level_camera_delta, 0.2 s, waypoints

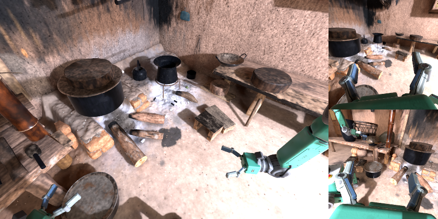R 263 621 317, -99 7 15, 16 12 98, 116. L -353 593 189, 36 7 93, 90 -30 -32, 116. Base. Camera 829, 0 70 72, 100 0 0

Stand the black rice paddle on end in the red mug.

R500500500500500500500 L500500500500500500500 B552476452
